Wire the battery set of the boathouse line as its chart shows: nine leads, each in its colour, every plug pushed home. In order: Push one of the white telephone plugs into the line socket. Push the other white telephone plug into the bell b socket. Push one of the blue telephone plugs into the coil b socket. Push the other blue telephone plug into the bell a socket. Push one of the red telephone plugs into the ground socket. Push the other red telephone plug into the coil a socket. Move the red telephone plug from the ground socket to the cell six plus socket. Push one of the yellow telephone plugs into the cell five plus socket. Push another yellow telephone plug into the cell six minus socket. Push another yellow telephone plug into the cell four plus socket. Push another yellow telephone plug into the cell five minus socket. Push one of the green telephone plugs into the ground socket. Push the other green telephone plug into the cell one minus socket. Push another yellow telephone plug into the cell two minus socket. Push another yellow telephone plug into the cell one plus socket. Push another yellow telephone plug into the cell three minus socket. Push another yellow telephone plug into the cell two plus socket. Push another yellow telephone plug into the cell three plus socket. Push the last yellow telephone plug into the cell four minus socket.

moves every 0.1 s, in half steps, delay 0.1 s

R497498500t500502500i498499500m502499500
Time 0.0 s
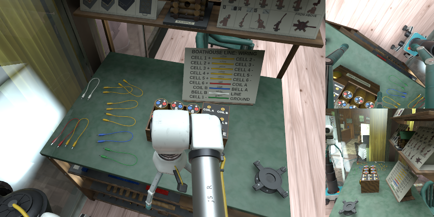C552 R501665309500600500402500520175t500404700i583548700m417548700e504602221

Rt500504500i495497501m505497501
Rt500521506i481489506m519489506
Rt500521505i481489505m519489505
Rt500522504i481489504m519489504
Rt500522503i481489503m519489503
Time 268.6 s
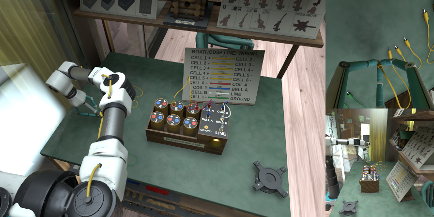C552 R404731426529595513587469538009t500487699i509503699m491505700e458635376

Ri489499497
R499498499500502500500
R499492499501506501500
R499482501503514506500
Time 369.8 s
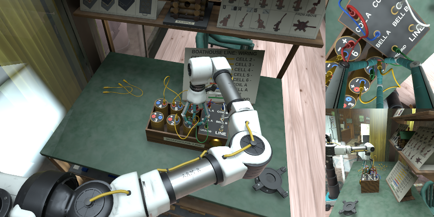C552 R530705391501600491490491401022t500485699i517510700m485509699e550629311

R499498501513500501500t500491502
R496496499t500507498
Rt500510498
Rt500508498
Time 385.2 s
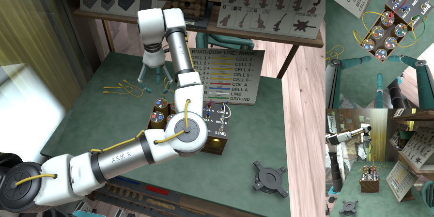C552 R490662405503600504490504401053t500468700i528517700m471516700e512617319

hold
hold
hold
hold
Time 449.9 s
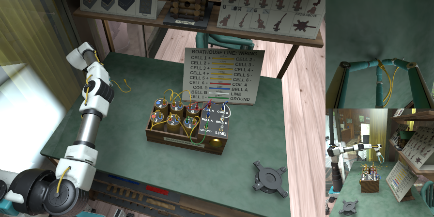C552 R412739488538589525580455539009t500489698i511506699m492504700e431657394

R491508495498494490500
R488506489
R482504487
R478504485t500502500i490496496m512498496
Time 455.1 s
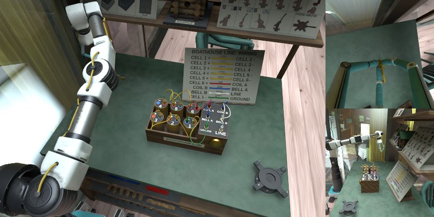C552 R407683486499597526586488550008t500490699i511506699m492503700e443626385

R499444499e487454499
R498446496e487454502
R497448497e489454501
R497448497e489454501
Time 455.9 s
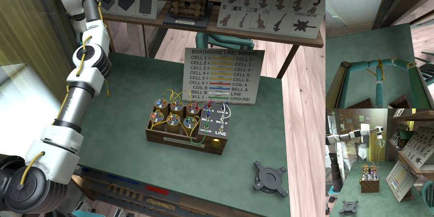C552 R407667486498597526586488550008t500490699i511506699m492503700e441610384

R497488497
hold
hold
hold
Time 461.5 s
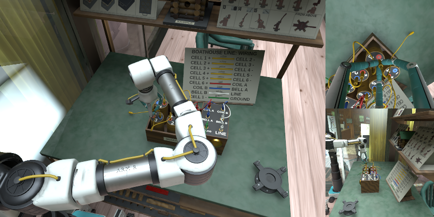C552 R484697403508598520498480598008t500490699i511506699m492503700e514624307

hold
R497506497503500500500t500505498i489494496m512495495
R497512497504500501500t500506498i488494496m513494495
R497516497
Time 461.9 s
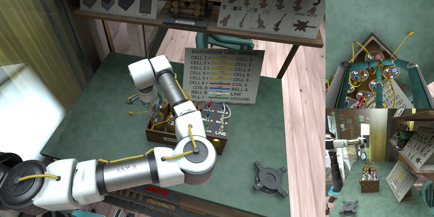C552 R484697403508598521498480598007t500490698i511505699m492503699e514624307

R497514497
R497514497e500498494
R497514497
R497516497
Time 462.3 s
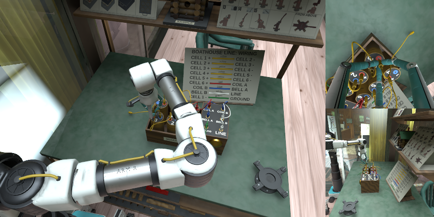C552 R484700403507597522498478598007t500491698i511505699m492503700e514625306

R499516499
R499516499
R500516500
hold
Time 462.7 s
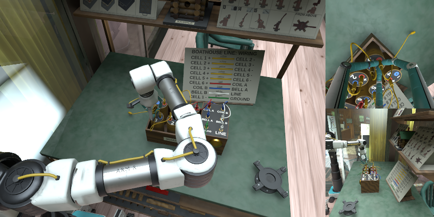C552 R484702403507597522498478598007t500491698i510506699m492503699e514625306

hold
hold
hold
hold
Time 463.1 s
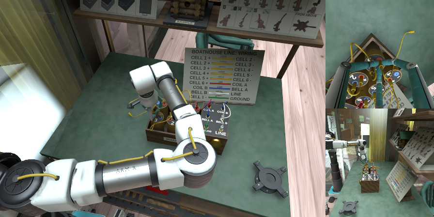C552 R484702403507597522498478598007t500491698i510506699m492503699e514625306

hold
R499508499
R498508496503500500500t500511496i481489492m520490491
R497508494506500497500t500519492i472484486m529485485
R497508494506500497500t500519492i471483486m530485485
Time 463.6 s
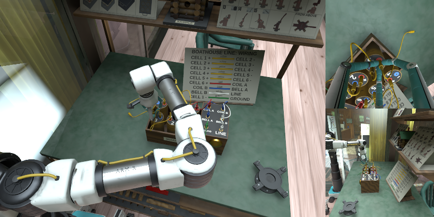C552 R484702403507597522498478597006t500491698i510506699m492503699e514625306

R498508496
R500512497
R500516497
R500520497
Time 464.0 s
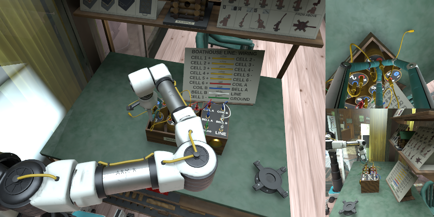C552 R484703403508596525498475597005t500493697i510507699m493502699e515625304

R501524499
R501528499
R501530499
hold
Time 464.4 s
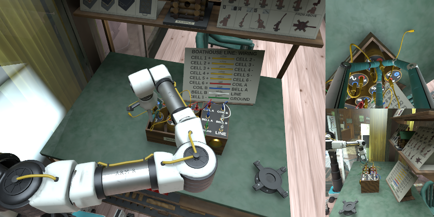C552 R484703403509596526498474597005t500494696i509508699m492502699e515625304

hold
hold
hold
hold
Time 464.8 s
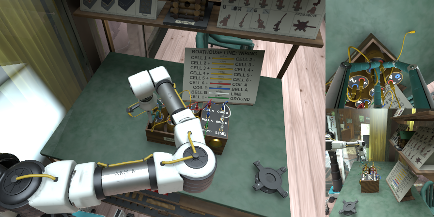C552 R484705402508596525497475597004t500495695i505511698m493496698e515626304

R504506504t500513496i478481489m525492488
R506498503t500503500i490488495m512499495
R506496503t500492503i504496500m497508500
R504492501t500488504i509499502m491511502
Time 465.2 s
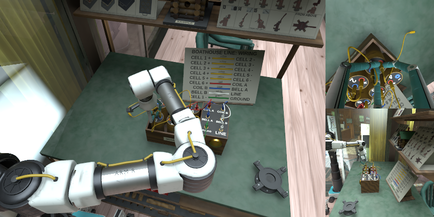C552 R484705402508596525497475597005t500494696i505511698m493496698e515626304

R503470503493502502500t500488503i509498501m492510501
R499438501485502505500i507498501m495507501
R496398507472502510500t500499500i503499500
R489378512467508513500i499500500e485462570
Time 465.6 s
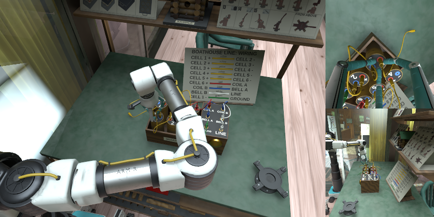C552 R485701403507597522498478598023t500481699i516508699m484507699e514625306

R466382531473534518500e478458586
R441406547482564519500t500501500
R421442560492588517500
R411472568499600516500
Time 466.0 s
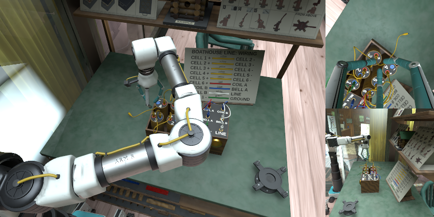C552 R481683406500600506515494599022t500482699i515508699m485509699e511619319

R408492571505606515500
R408500571506608517500
R412508566506608517500e477502552
R421518560505606518500e479502543
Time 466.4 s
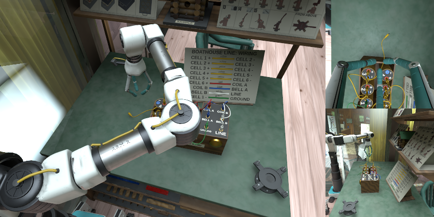C552 R466680418494600508568498574022t500483699i515508699m485509699e506617332

R433536550504606522500e486512530
R445554539503606524500e494522516
R462574527501606525500e500534506
R473590518500606527500e507540493
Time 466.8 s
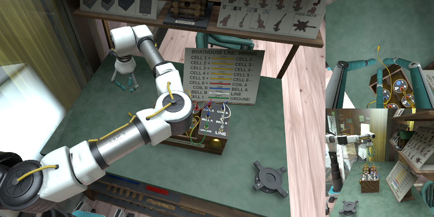C552 R454685428490598515597507521022t500483699i515508699m485509699e503618339

R482604511498606528500e513544485
R487614505499604531500
R492622503497602533500
R493626502496596531500
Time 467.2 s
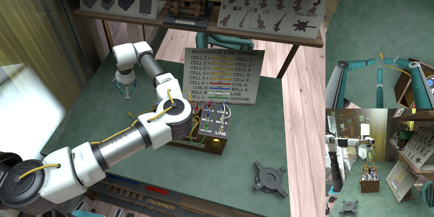C552 R450701431485597521590522462022t500483699i515508699m485509699e504625338

R492634500496576526500
R494634500497552519500
R496620499499528510500
R497596497
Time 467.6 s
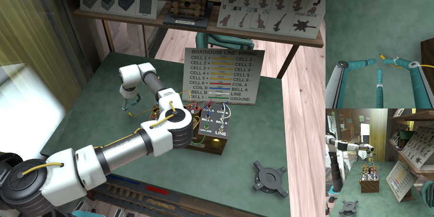C552 R449723432481595527559533426022t500483699i515508699m485509699e504634337

R496558499
hold
hold
R497500497
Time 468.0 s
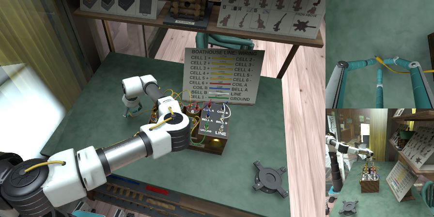C552 R449736432481594528554534423022t500483699i515508699m485509699e503640338

hold
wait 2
R492518503500504500500e493504510
R486536509500506500500
R485544511
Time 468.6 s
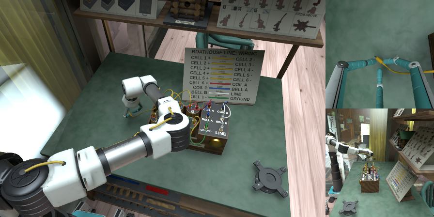C552 R449736432481594528554534423022t500483699i515508699m485509699e503640338

R490536508
R496526502
R499518499
R499512499
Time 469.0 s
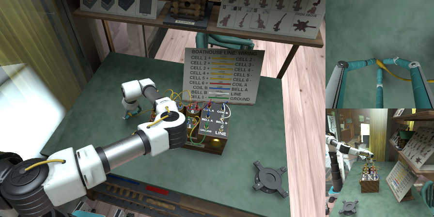C552 R447743434481594528552534421022t500483699i515508699m485509699e501642341

hold
hold
hold
R496504499i501501500
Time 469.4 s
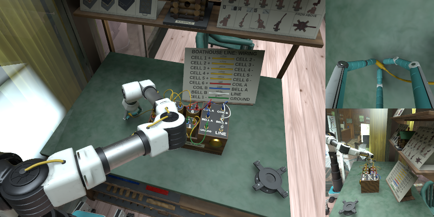C552 R447744434481594528552534421022t500483699i514508699m485508699e501643341

hold
hold
hold
Ri499499501m501499501
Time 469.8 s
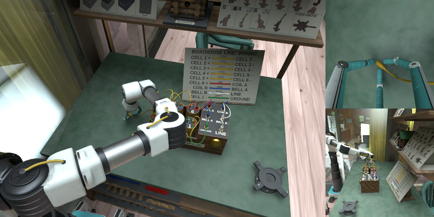C552 R447744434482594528552534421022t500483699i515509699m485509699e501643341

Ri497498501m503498501
Rm504498501
Ri496499501m504499501
Ri496499501m505499501
Ri495499500m506500500
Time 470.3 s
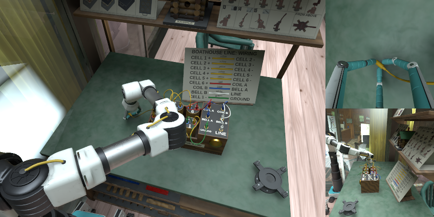C552 R447744434482594528552534421016t500483699i512506700m489506700e501643341

Ri494500499m506500499
hold
hold
hold
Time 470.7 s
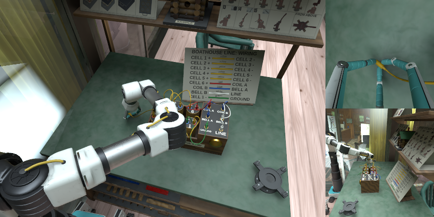C552 R447744434482594528552534421014t500483699i510505700m490505700e501643341

Rt500503500i498500498m500501498
Rt500504501m498502499
Ri498501498m498503499
Ri497500499m501501500
Rt500503500i496498499m502499500
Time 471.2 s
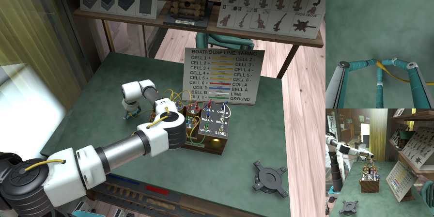C552 R447744434481594529552534422015t500485700i511507699m488507699e500643341

Rt500503499i495497500
hold
hold
hold
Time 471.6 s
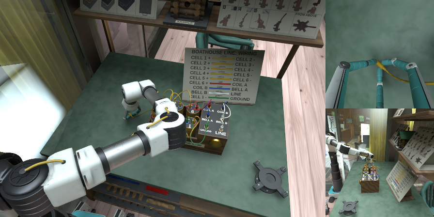C552 R447744434481594529552534422014t500485700i510506700m489507700e501643341

R492486503482492481500t500505498i494496497m505497498
R486470512467484462500t500509497i490493496m510494496
R478462521454476447500i490494496
R477466525449474443500t500507498
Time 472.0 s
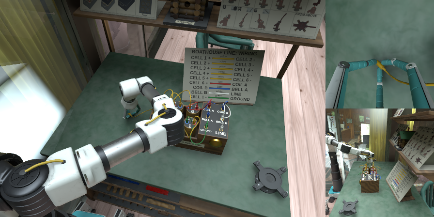C552 R447743434488597521557525422012t500486699i509506700m489506699e497641347

R477476522445472444500t500504499i489496496m510496497
R480486522444472446500
R480496522441472449500
R480500519443476453500
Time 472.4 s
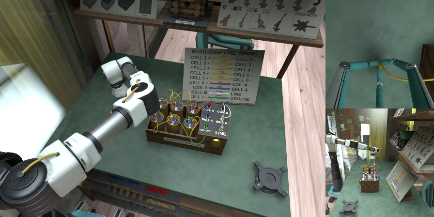C552 R446739437517598492570482431009t500489699i509505700m489505699e475637370

R482502514457482467500
R487506505i489496496m511497496
R489506503t500503500i491497497m509498497
R487506505t500501500i492498497m508499497
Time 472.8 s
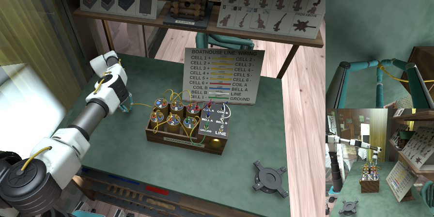C552 R444739438539587470570451448010t500489699i509505700m489506699e449642383

R483504509501500499500
R479502511i491497497m509497497
R478502512t500503499i492495497m507495498
R478500512t500504499i491494497
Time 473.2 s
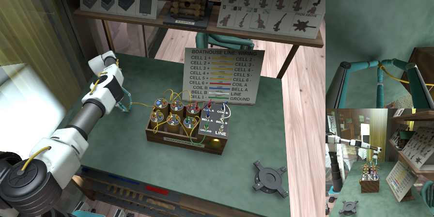C552 R443740440540587470569450448010t500489699i509506700m490507699e444643384

R483492509i491494496m508495497
R489482503t500502499i492496497m508496497
R497466497508500510500t500501499i494498498m507497498
R504454493514500518500m507498498
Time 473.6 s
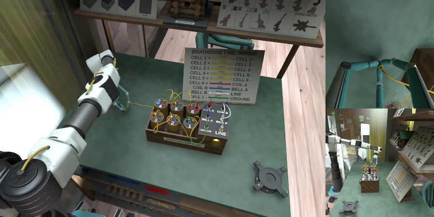C552 R440740442540587470569450448008t500490699i509504699m490505699e440644385

R511450491520500526500
R511458488521500527500t500503499i493498497
R507472490514500521500i492497497m508497497
Rt500502500i493498498m507498498
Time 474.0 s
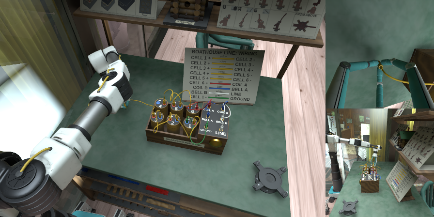C552 R441733441530593479575463444009t500490698i509504699m490506699e457636381

R497494497502500504500
R494498500
hold
hold
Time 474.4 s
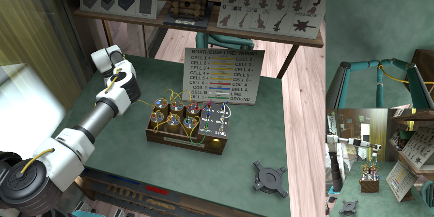C552 R441731441525595482576469443009t500490698i509505700m490506699e462635378

hold
hold
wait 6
R503480497506516500500
R506462497513534501500
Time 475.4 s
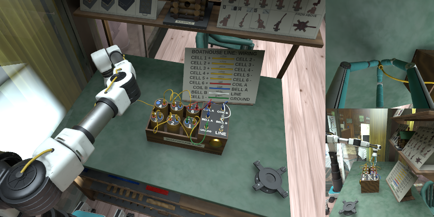C552 R441732441525595482576469443009t500490699i509505700m490506699e462635378

R514432497521558500500
R521412495527576503500
R524396495529592504500e567446459
R525390493530600506500
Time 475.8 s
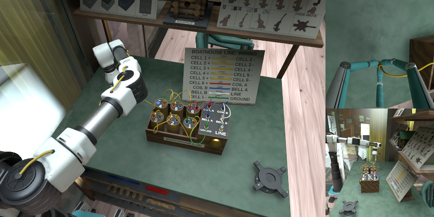C552 R443721441518597486553478418009t500490699i509505700m490506699e469630375

R525386493527604509500
R525388493523606510500t500501499m508497497
R532392494518606513500t500501500
R541402494509606517500
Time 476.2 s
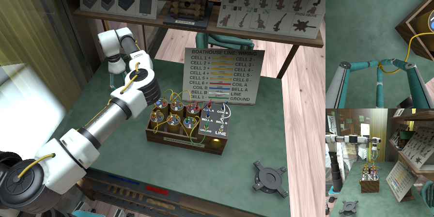C552 R447703441507600494498494400009t500489698i509505700m490506699e480621367

R555418496500606521500t500502499i493497497m506497498
R571434497490604523500t500503499
R586454497478600524500
R599468493470592524500
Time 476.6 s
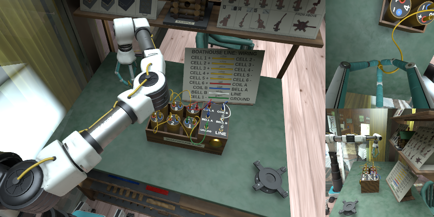C552 R456689440492599494442491419008t500489698i509504699m490505699e488618360

R611484477467580521500
R621498456471566517500
R621516432481542509500
R611534420
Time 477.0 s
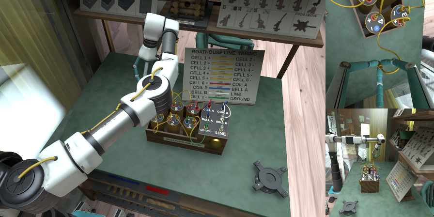C552 R474687436475595484415470456008t500489698i509504699m490505699e489620358

R582550428
R553556448
R526544472e515514481
hold
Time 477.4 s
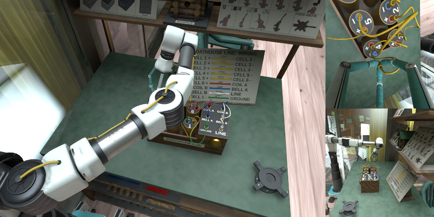C552 R488695425473595483413468461008t500489698i509504699m490505699e498624348

hold
hold
hold
R498504496t500503499i492496497m507496497
R501512493t500504499i491496497m508496497
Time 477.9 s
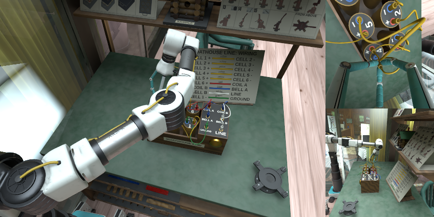C552 R489697424473595483413469461008t500490698i509504699m490505699e498624347

R501514493
R500514494
R498510496
R497510497
